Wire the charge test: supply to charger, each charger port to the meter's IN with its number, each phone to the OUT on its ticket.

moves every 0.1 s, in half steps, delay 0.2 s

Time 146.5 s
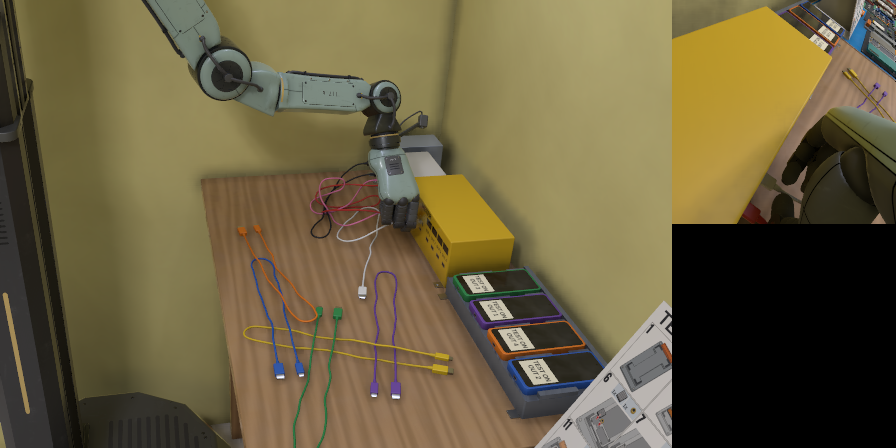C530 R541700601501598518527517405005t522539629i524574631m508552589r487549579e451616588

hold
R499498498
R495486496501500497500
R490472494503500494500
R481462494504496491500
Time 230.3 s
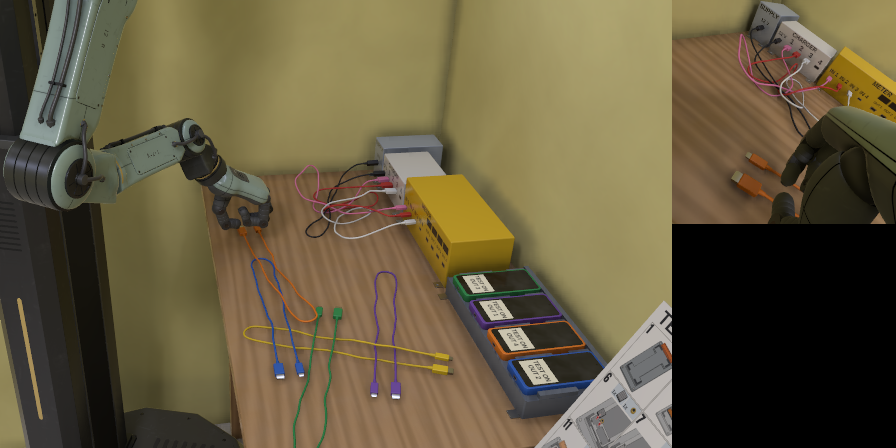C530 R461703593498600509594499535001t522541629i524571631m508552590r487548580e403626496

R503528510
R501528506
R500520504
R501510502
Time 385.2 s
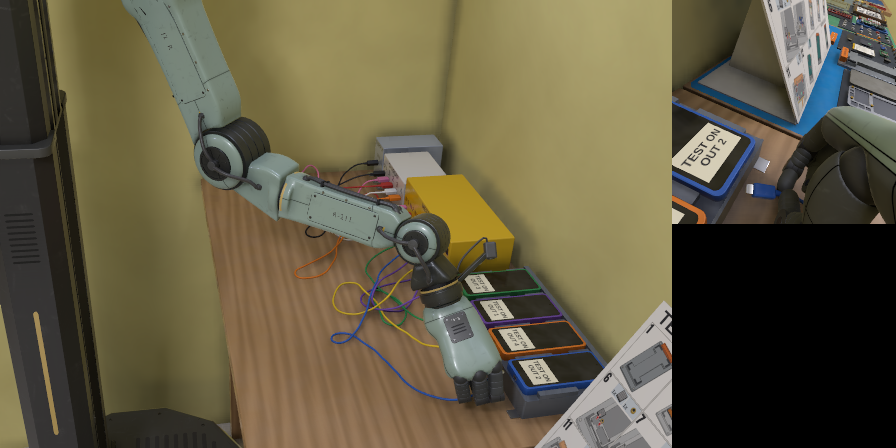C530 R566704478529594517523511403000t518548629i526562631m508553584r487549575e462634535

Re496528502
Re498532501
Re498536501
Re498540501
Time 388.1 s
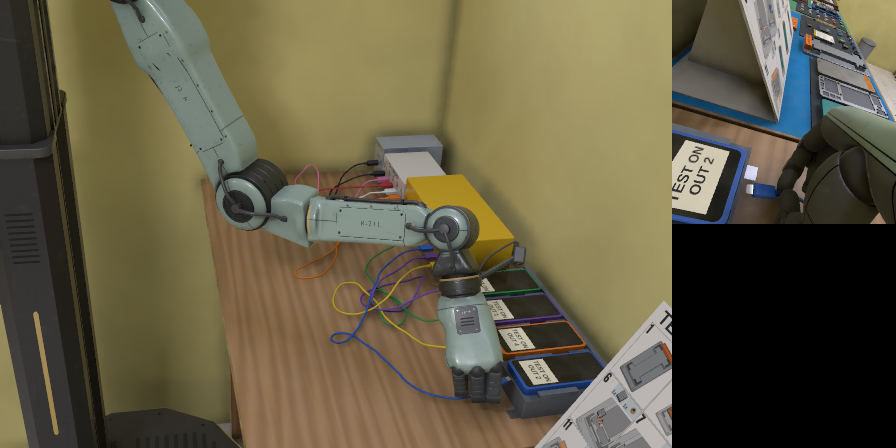C530 R566704476521597508497509400000t518548629i526562631m508553584r487549574e472652535

R504488507483512520500
R505492504490508512500
R504498503
R504500500
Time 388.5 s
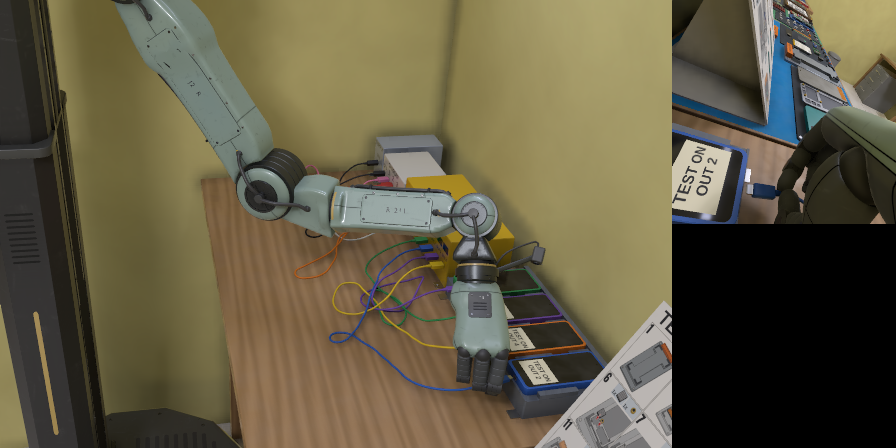C530 R566701477507600495488496401000t518548629i526562631m508553584r487549574e479647537

R505500502
R508500503
R510500502
hold
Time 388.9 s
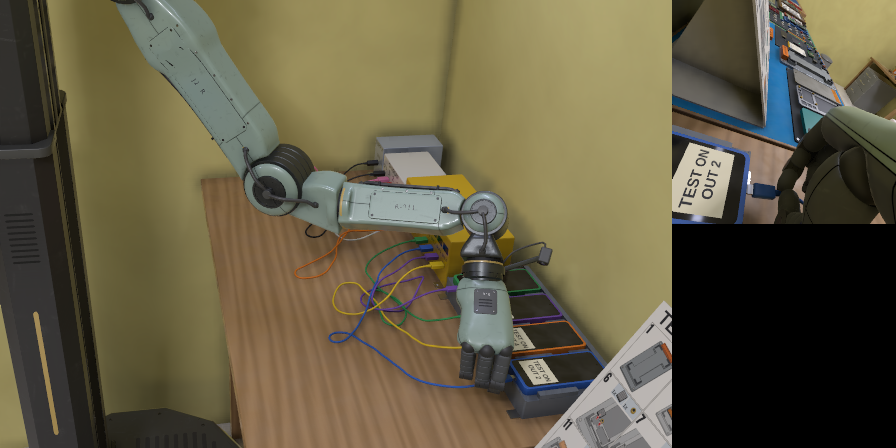C530 R567701477505600494486494401000t518548629i526562631m508553584r487549574e482646537

hold
Rr500500501
hold
Rm500500501
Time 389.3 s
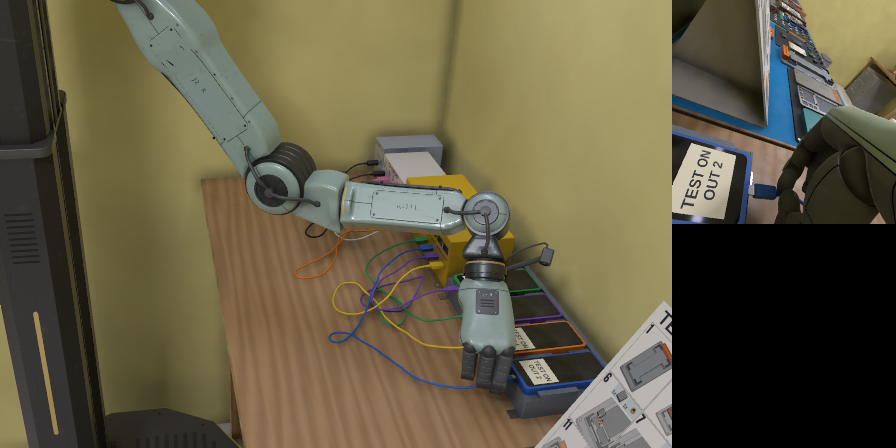C530 R568701477505600494486494401000t517548629i525562631m508553584r487549574e482645537

Rr500500501
hold
hold
R506498503
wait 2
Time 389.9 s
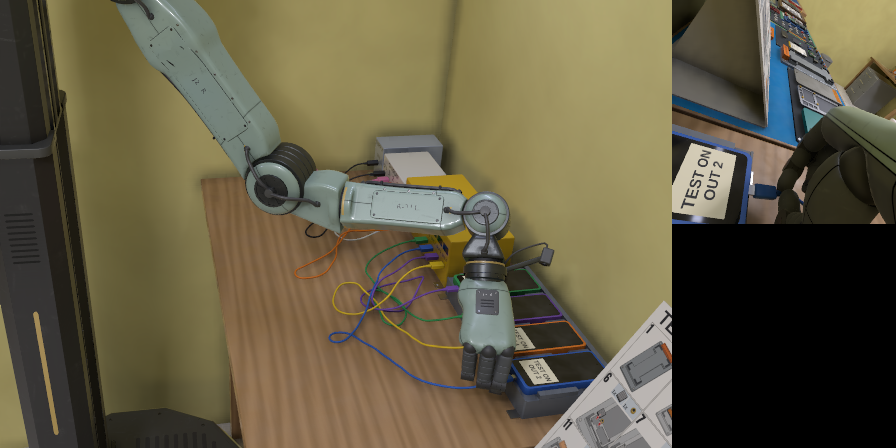C530 R568701477505600494486494401000t517548629i525562631m508553585r487549575e482645537

hold
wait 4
R507498501
hold
hold
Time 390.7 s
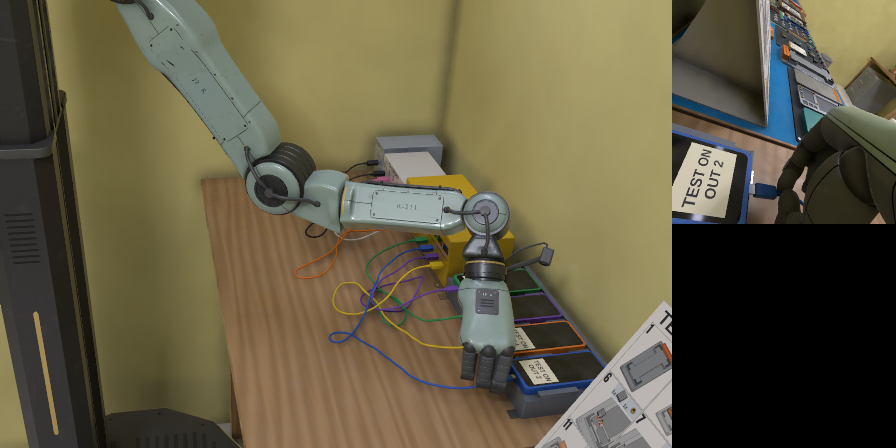C530 R568701477505600494486494401000t517548629i525562631m508553585r487549575e482645537

hold
hold
hold
hold
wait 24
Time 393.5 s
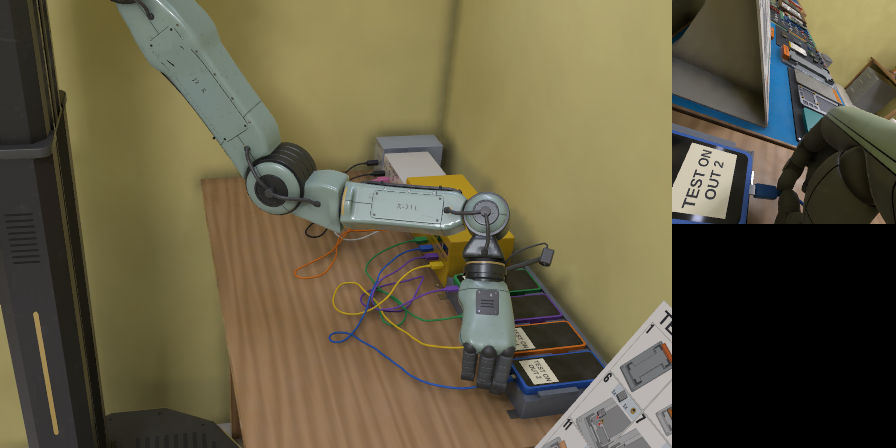C530 R568701477505600494486494401000t517548629i525562631m508553585r487549575e482645537

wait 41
R500498500
R496498500
R496500500506498503500
R497500499512498505500
R501500497508500503500
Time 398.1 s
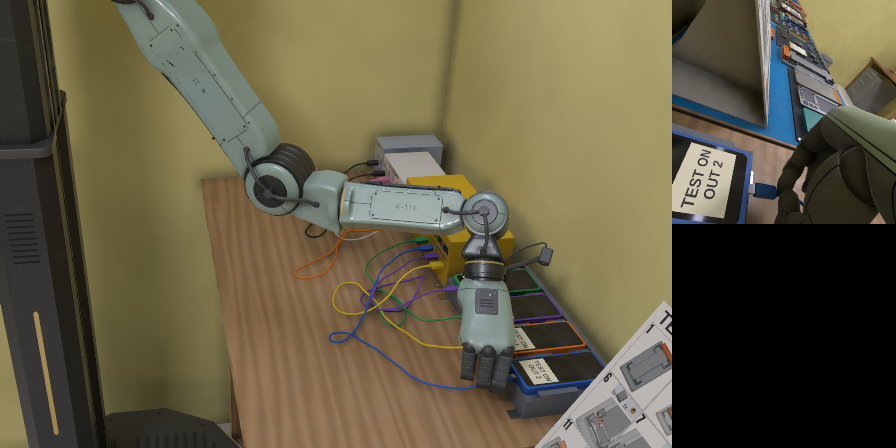C530 R567701477505600494487495401000t517548629i526562631m508553585r487549575e482646537

R504500500
R508500503
R510498506
R509498504
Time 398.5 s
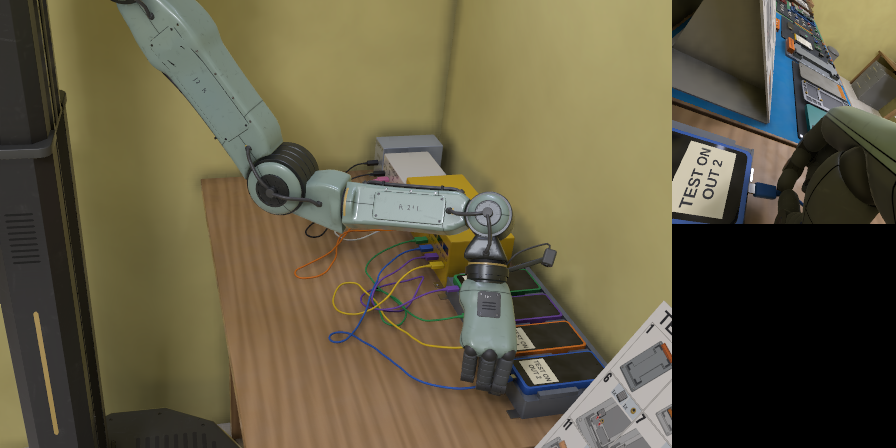C530 R568701477503600499487500401000t517548629i526562631m508553585r487549575e483644535

hold
hold
R508496503
hold
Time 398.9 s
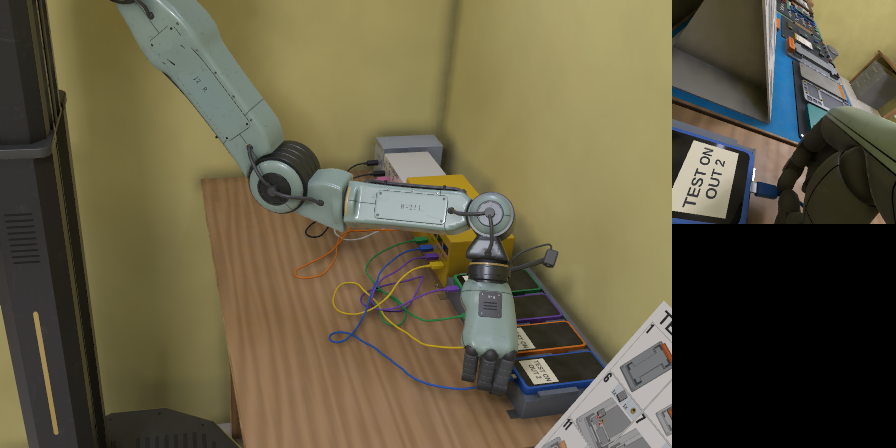C530 R568702477503600499487500401000t517548629i525562631m508553585r487549575e484644535

hold
hold
hold
hold
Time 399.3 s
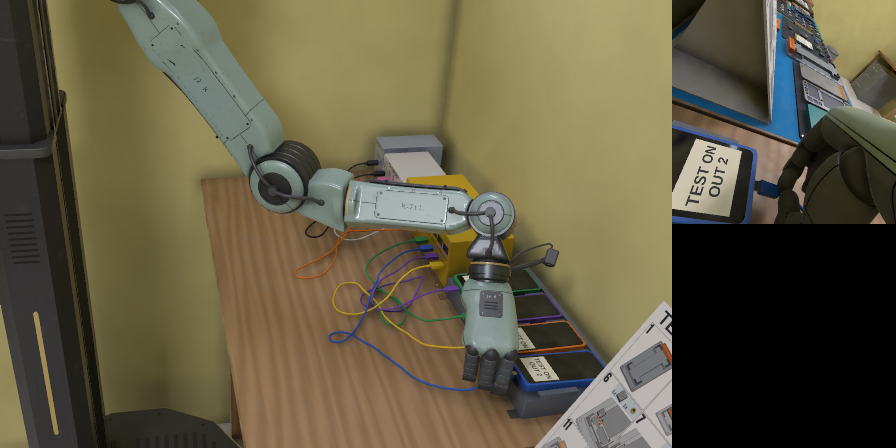C530 R568701478503600499487500401000t518548629i525562631m508553585r487549575e484644535

hold
R503500501
R503502501
R503504501
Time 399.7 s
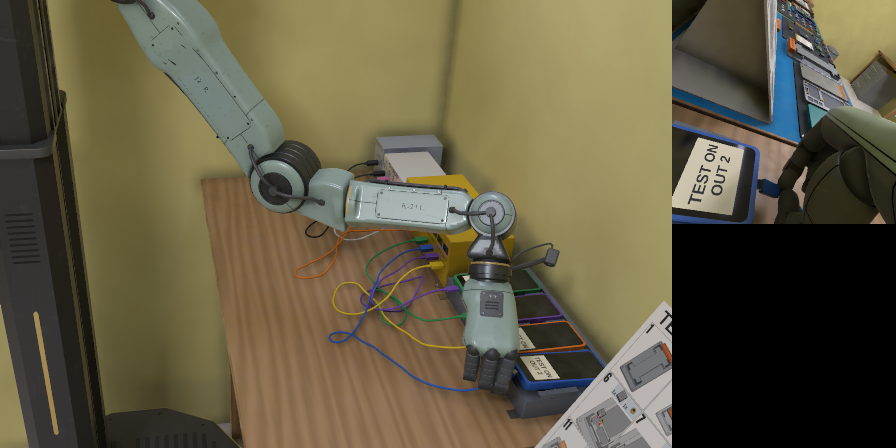C530 R568701478503600499487500401000t518548629i525562631m508553585r487549575e484644535

R503504501
R501504502
R500504500
hold
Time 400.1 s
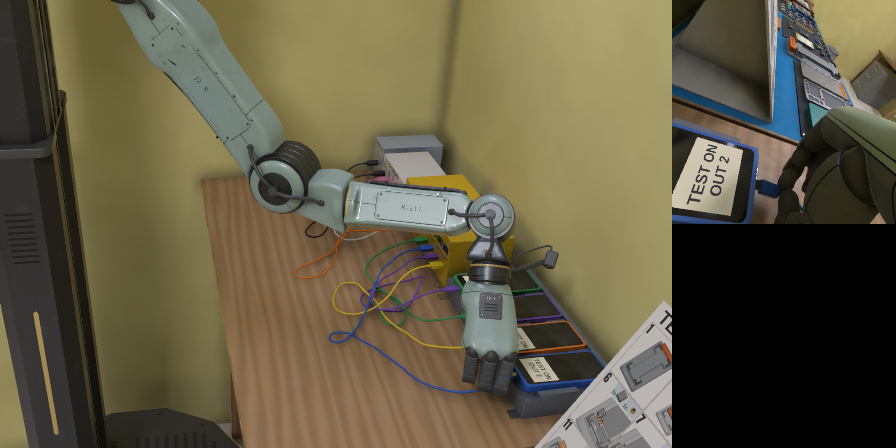C530 R568702478503600499487500401000t518548629i525562631m508553585r487549575e484644535

R500504500
R498504501
R496504500
R490502498m500500499r500500499
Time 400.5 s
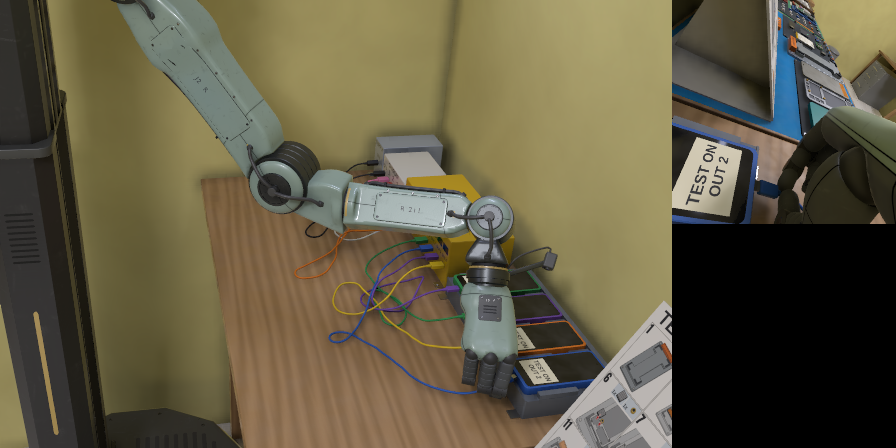C530 R568703477503600499487500401000t518548629i526562631m508553585r487549575e484644535

R487500498
R485496497
R482494496
R479498495500502500500
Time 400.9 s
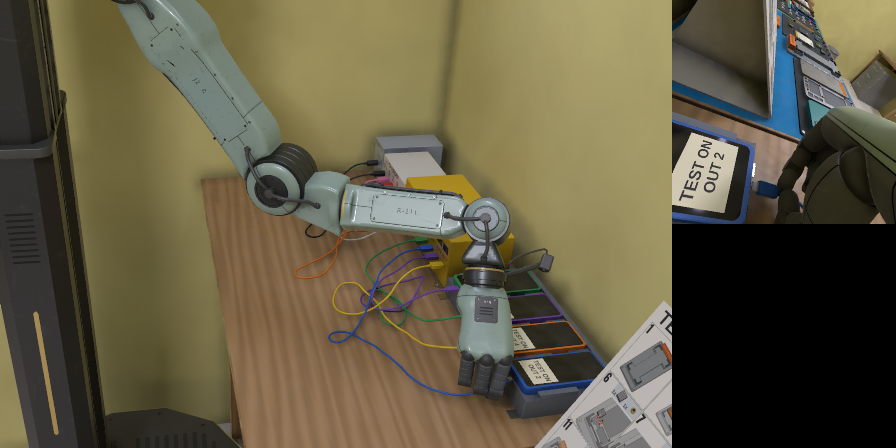C530 R566704477503600499487500401000t518547629i526562631m508553584r487549574e481646536

R478500493500506500500
R473500492500514500500
R467502488500522500500
R465502485501530497500
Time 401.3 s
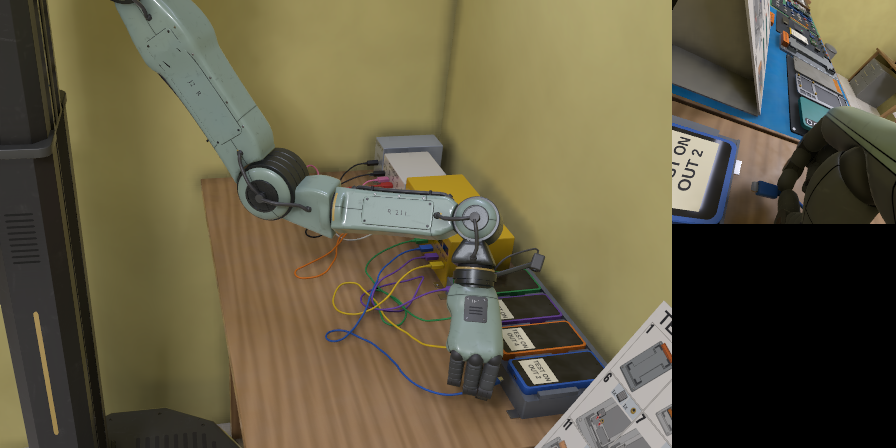C530 R562703476503600499485500401000t518547629i526562631m508553584r487549574e479648536

R468502483501536497500
R475504482501540497500
R477504483500542496500m500500501
R480504483500542496500r500500501
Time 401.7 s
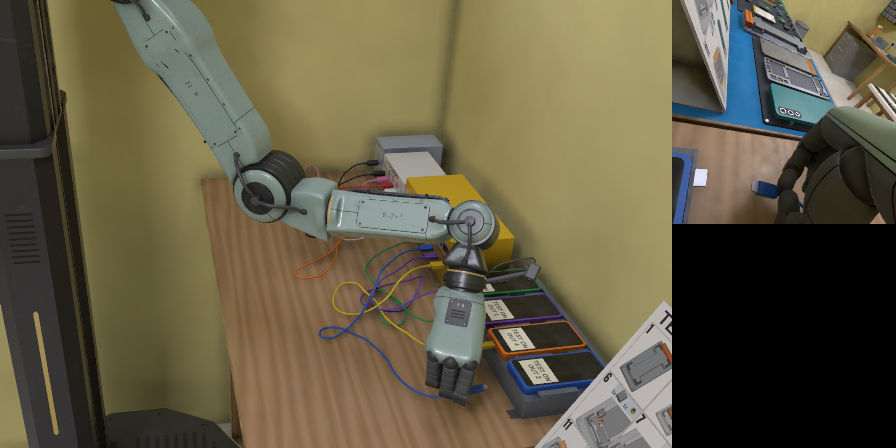C530 R555704473505600499464501407000t518547629i526562631m508553584r487549574e478648534

R481506485501540497500
R486508487499536498500
R488514490499530498500
R492520493499522498500
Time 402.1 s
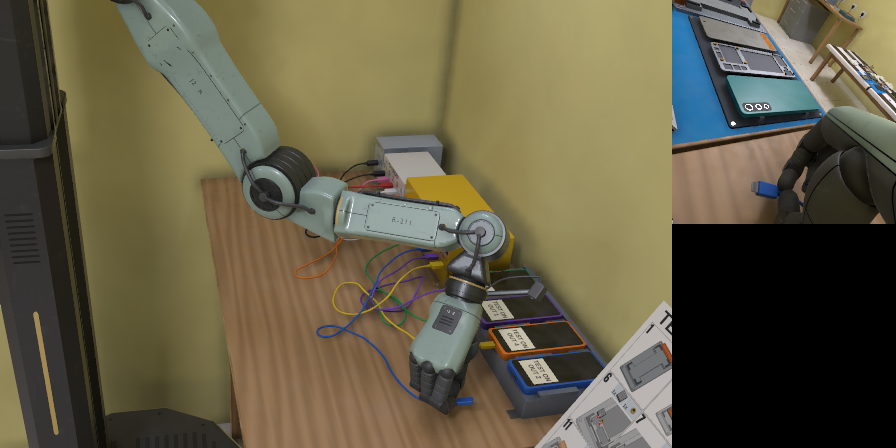C530 R550705469508600496434503425000t518547629i526562631m508553585r487549575e484643530

R495522494500514500500
R498518496
R498514501
Rt505501498i500501498m500500502r500500501
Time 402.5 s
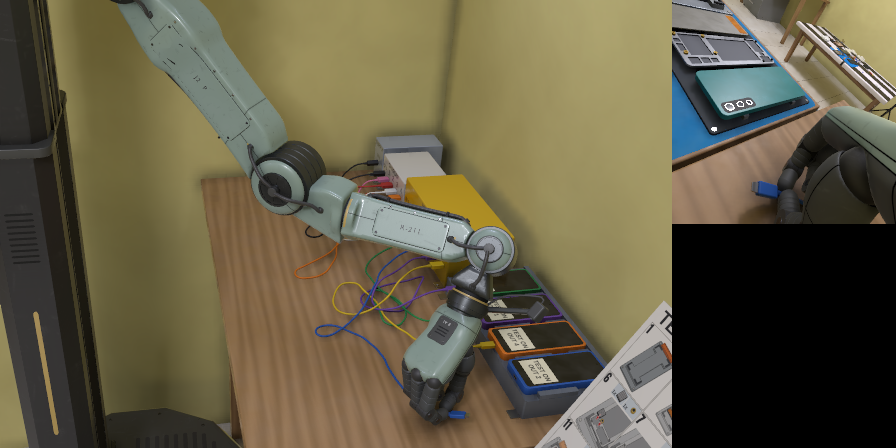C530 R548709467508600495423503436000t518547629i526562631m508553585r487549575e486640528

R501502502t504492499i498510499m499500504r500499503
Rt504487500i498516500m499500504r500499504
Rt502487501i498515501
hold
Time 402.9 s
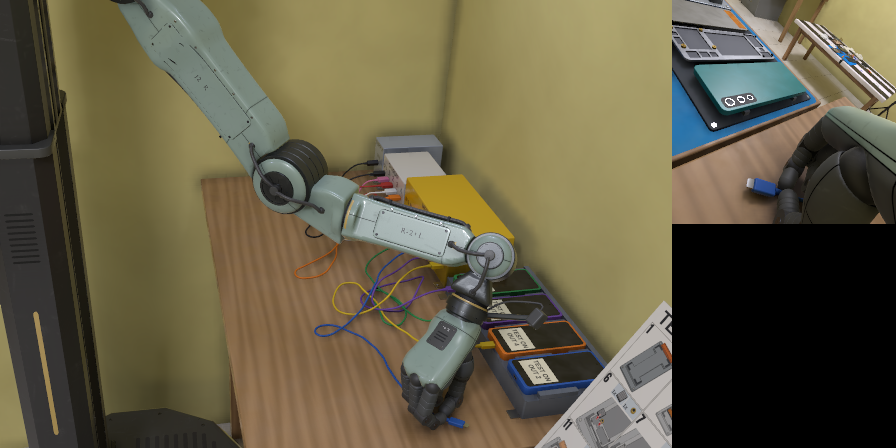C530 R548711467508600495423503436000t521544628i525568630m508553588r487548577e486640527

Rt500497500i499505501m500500501
Ri499503500
hold
hold
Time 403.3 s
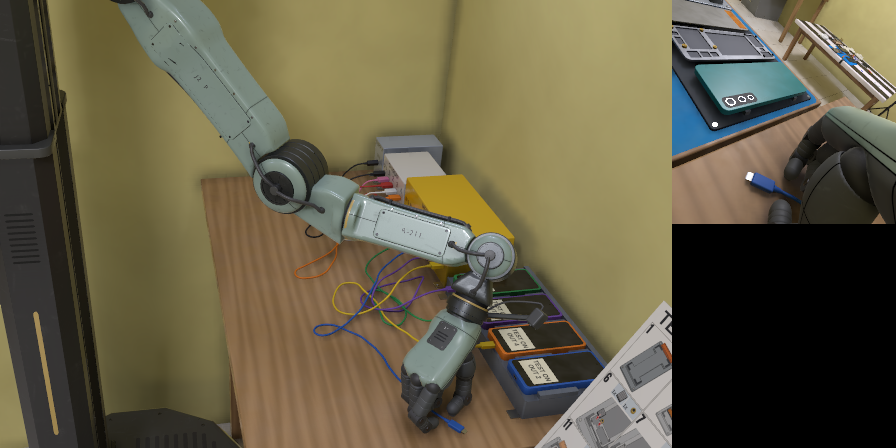C530 R548711467508600495423503436013t522533629i523579630m508553589r487548579e487640527

hold
R500494500i500500501
R500490500
R499484503i500499500
R497482504
R498478505i500499500
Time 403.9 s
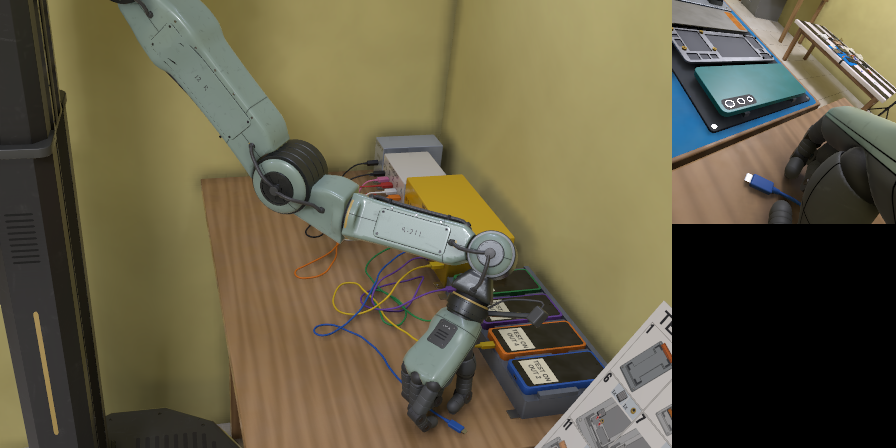C530 R548710467508600495423503436015t522533629i523581631m508553590r487548579e486640528

R499476507i500499500
R500478509500502500500
R501482506
R500486504500500500500
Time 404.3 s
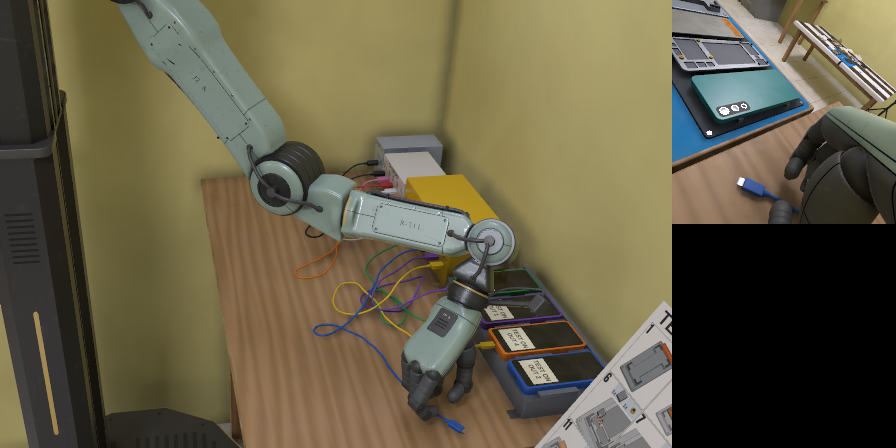C530 R548705468508600495423503436014t522533629i523580631m508553590r487548579e485641529

R500490504
hold
hold
hold
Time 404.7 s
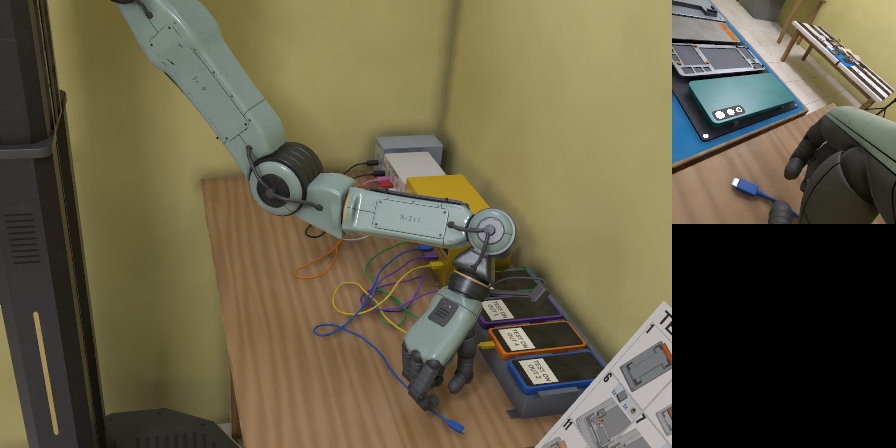C530 R548702470508600495423503436014t522533629i523580631m508553590r487548579e485642529

Rt500503500i500496500
R501502497t501505500i501495500
R501502497500498500500i501495500
R501504497500496500500t500503500i501495500
R502508495500494500500i500496500
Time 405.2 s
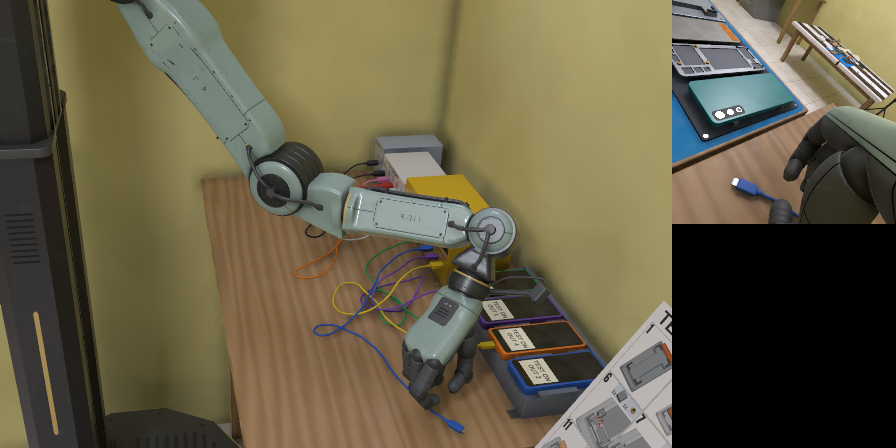C530 R548702470508600495423503436010t522535629i523577631m508553590r487548579e485641529

R503512494499492498500t500501500i500497500
R503520492497490499500t500502500
R503528489498488501500t500503500
R503528492498490501500t500500499i500498499
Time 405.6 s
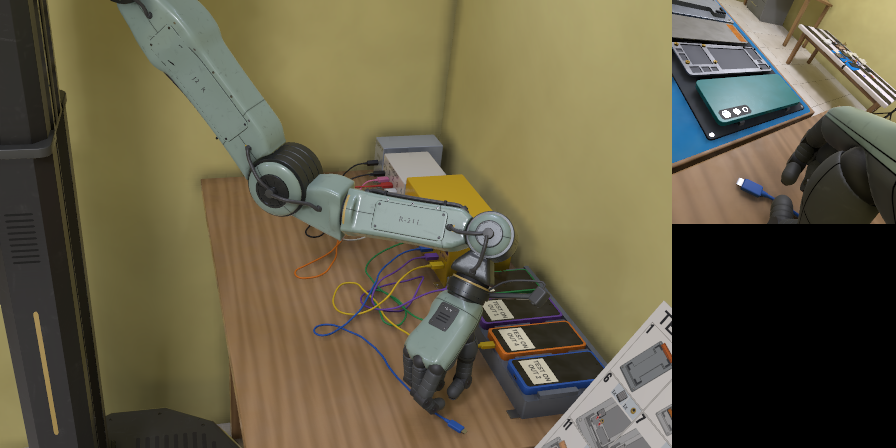C530 R549704469509599495426503433005t522539629i524572631m508553590r487548579e484642529

R502524495499494498500t500504497i501495497m500500497r500501498
R501518497t500500499i500499500m501500500r500500501
R500512500500498500500t500501501i500501501m500500501r500500501
R500506500
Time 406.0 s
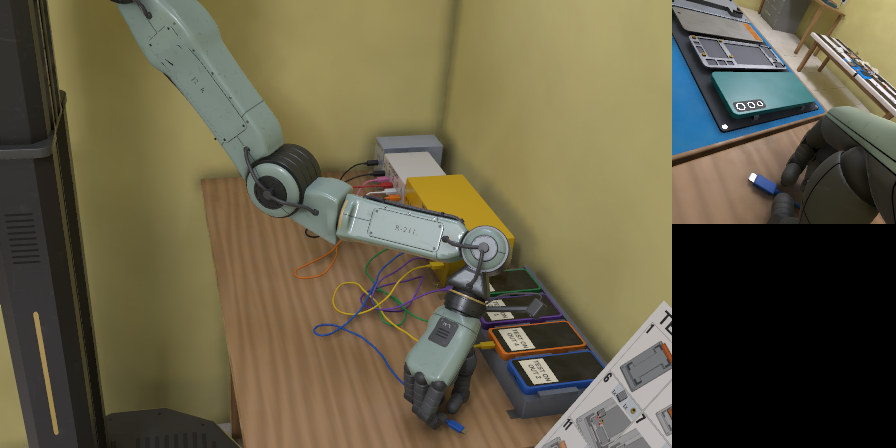C530 R549710467509599495431502428000t522542627i525569629m508553588r487549578e484642529

hold
Rt500501500i500499500
Rt500505500i500496500
hold
Rt500504500i501496500
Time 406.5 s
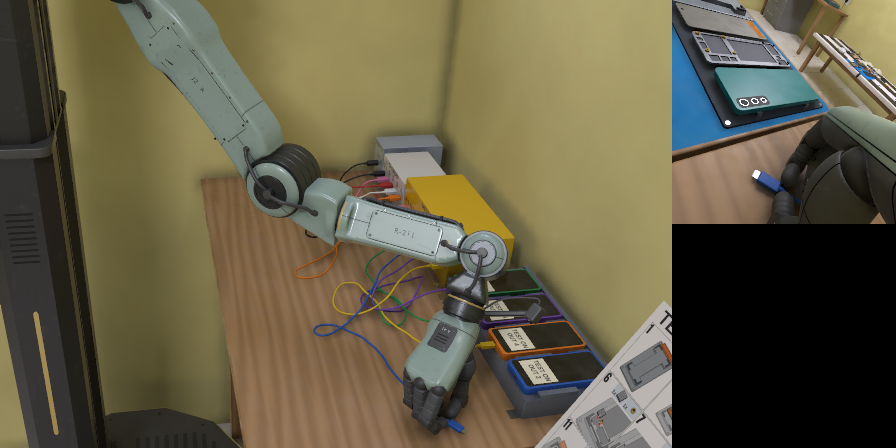C530 R549711466509599495432502427000t522542629i525570630m508552590r487548580e484642529

Rt500503498i500497498m500500499r500500499
Rt501510494i502490494m500500497r500500497
Rt502517489i503483489m500500496r500500496
Rt503519488i504482488m500500496r500500496
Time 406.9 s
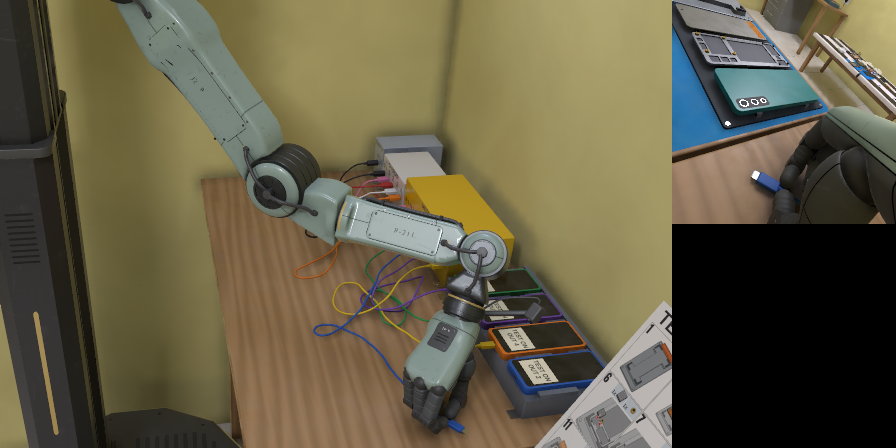C530 R549711466509599494432502427000t522544629i524568631m508552589r487548579e484642529

R500498500t503517490i503484491m500500496r500500496
R500488500m500500496r500500497
R500478500t502516491i503486492m500500496r500500497
R500468500t502513493i502489494m500500496r500501497
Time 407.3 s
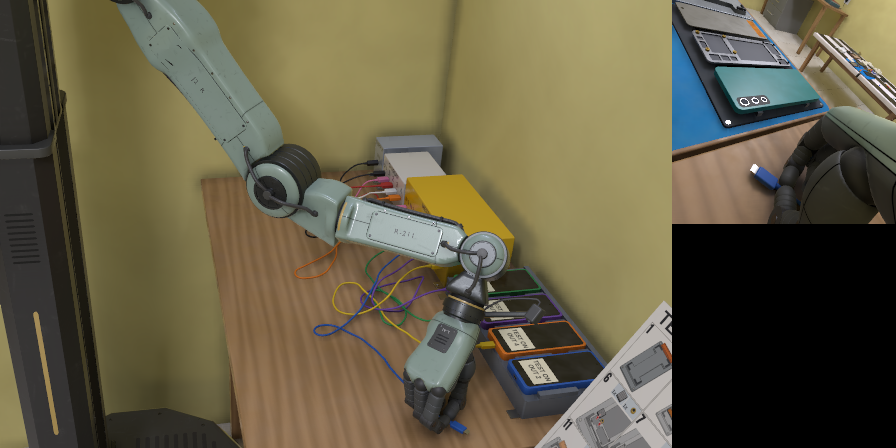C530 R549711466509599495432502427000t523548627i525564629m508553584r487548575e484642529

R500460500t501509495i501492496m500500496r500501497
R498466501t501509496i501493496m500500497r500501497
R500476500t501510495i500491495m500501497r500501497
R500488500t502511494
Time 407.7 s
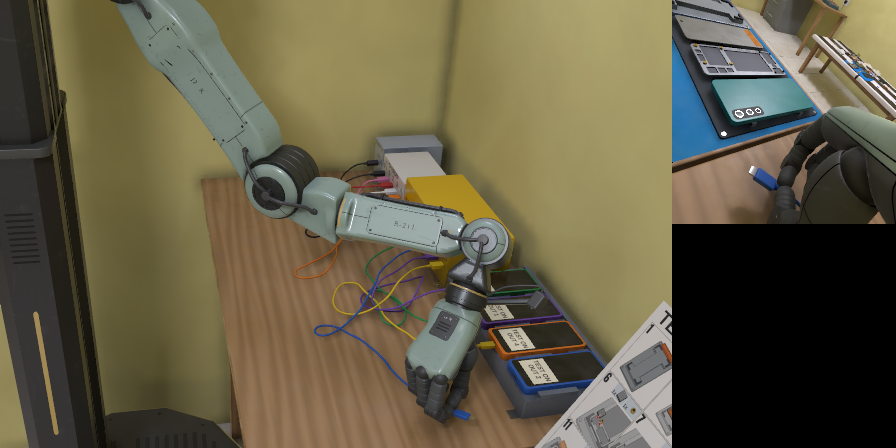C530 R549704466509599495432502427000t523547628i527564630m508553579r487549571e483643529

Ri502490495m500501498r500502499
hold
hold
hold
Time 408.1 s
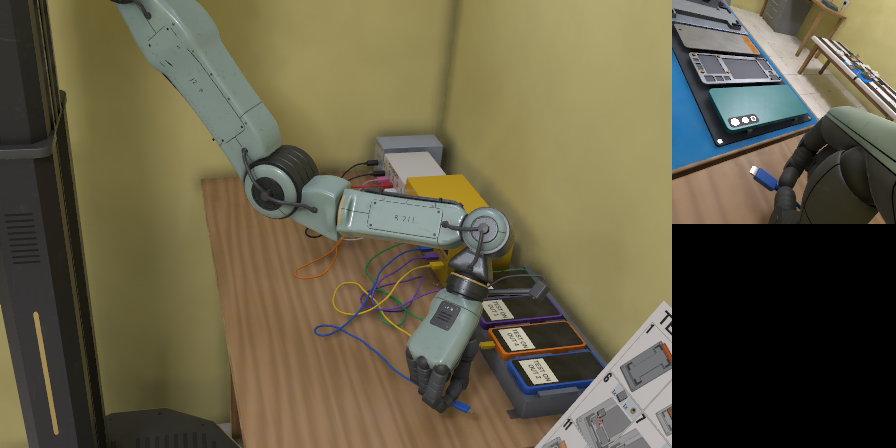C530 R549701466509599495432502427000t523548628i526564630m508554576r487551568e483643529

R502484504500494500500
R505472506497486499500t501513493i499490494
R508472511496474497500i499489494
R512480514496462497500
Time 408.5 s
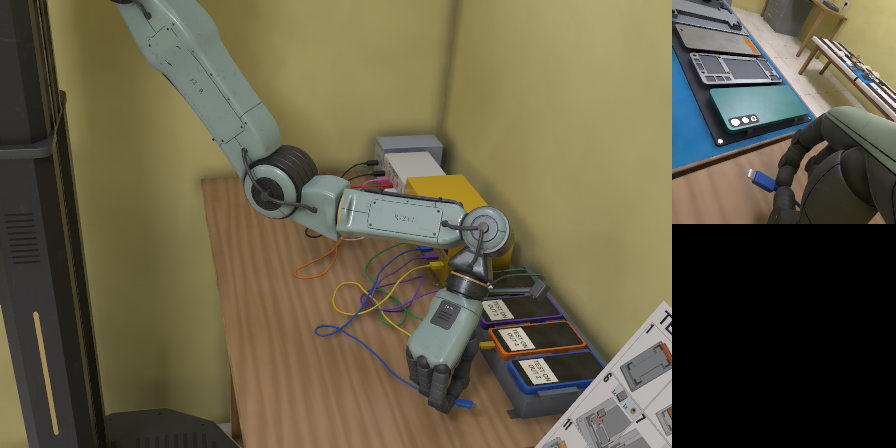C530 R550699467509599495434502425000t523547629i529563630m508554575r487552568e482644530

R514488518496452497500t502515491i499488492
R517494520495446496500i501487492
R518504522496444493500t503512493i501490494m500500501
R518514522496446493500t502509495i501492496m500499503r500499502
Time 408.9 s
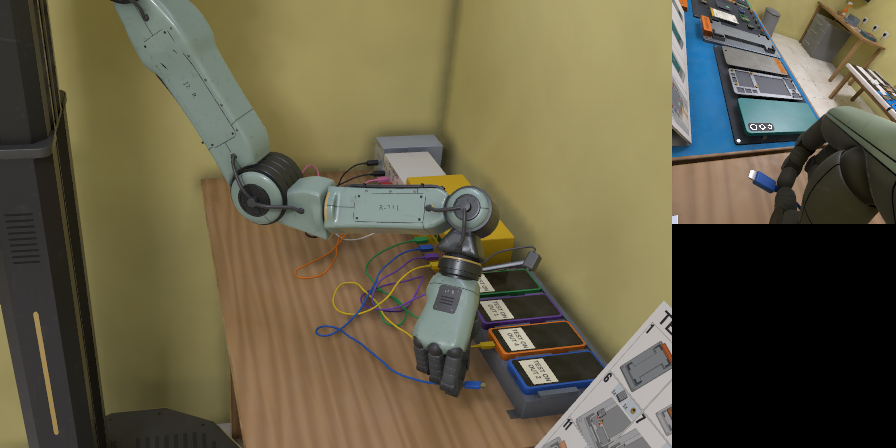C530 R553695470513599496461501408000t521548629i526563630m508554575r487552568e473651535

R517524520497452495500t502506497i501495498m500499505r500498503
R520532517497460495500t502505498i501497498m500499505r500498505
R530534514500472496500i501496497m500500505r500499504
R536530513501482497500t502506497i501495497
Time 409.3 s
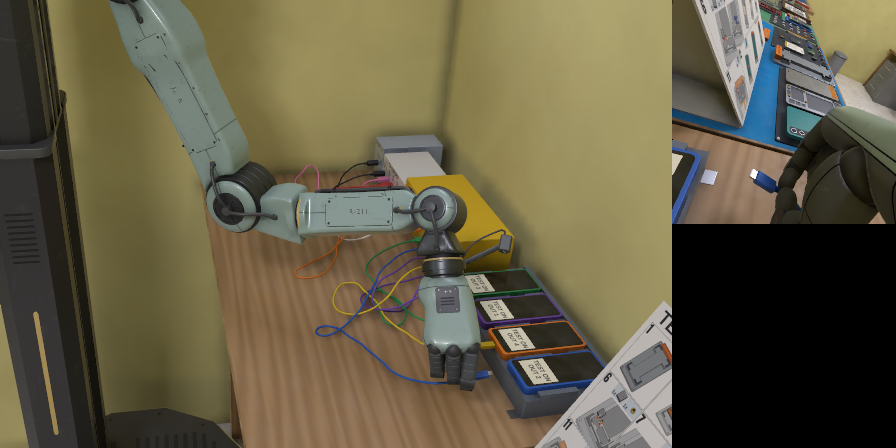C530 R556698475517599499495499400000t521548629i525563631m508553578r487551570e465656538

R532522510t502507496
R524514508501498497500i501494497r500500501
R514504504t502508496
Ri501493496
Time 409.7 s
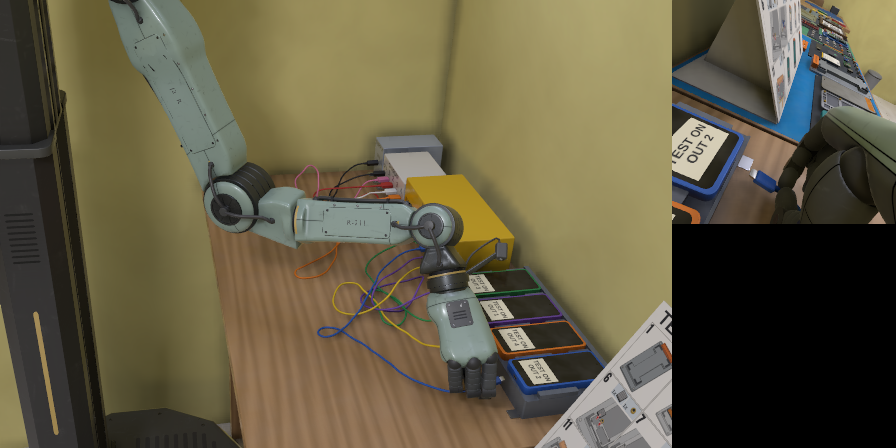C530 R563704477518598501511499401000t521548629i525564631m508553583r487550573e465656538

Rt502509495i501492496m500500499r500500499
hold
R500500500499500503500t503510494i502491495m500500498r500500498
R503492501491500514500t503511494
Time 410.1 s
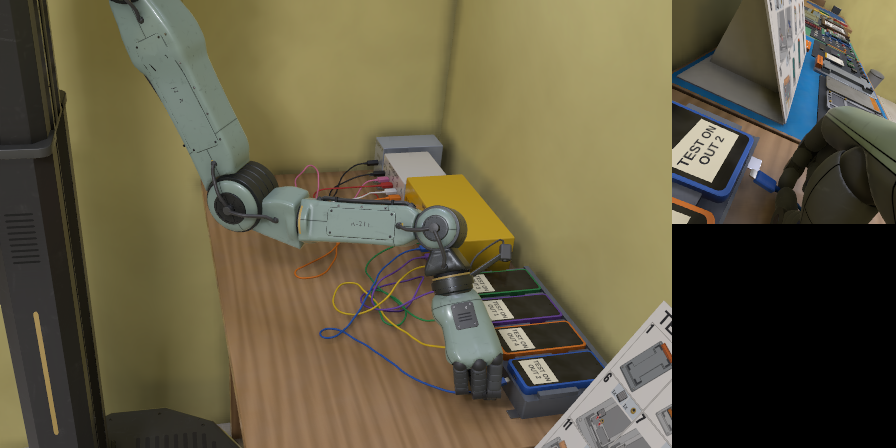C530 R565705478520598501511499401000t521548629i525563631m508553583r487550574e466655538

R505484502483500527500i502490494
R506484503483502532500t503512493m500500499
R505486504486502525500t503513493i502489493r500501499
R504490503491500514500
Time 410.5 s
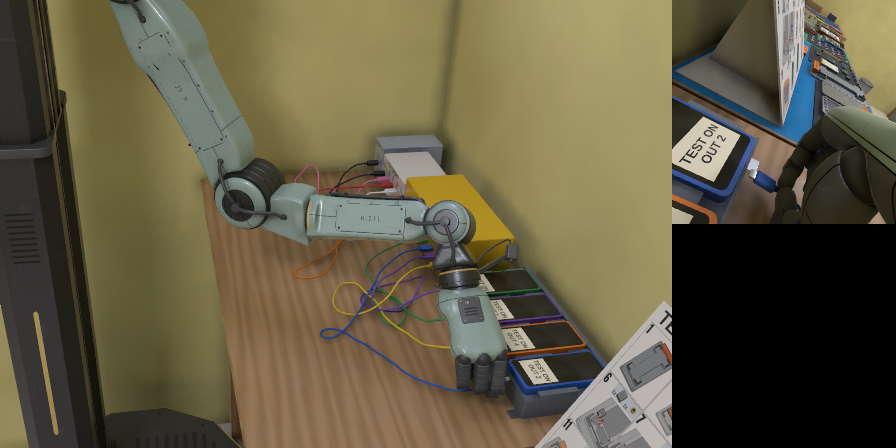C530 R565703478509599495511494401000t521548629i525563631m508553581r487550572e471653538

R504496500
R504500500t504514491i503487492m500500499r500500499
R505500502
R508500503t504515491m500500499
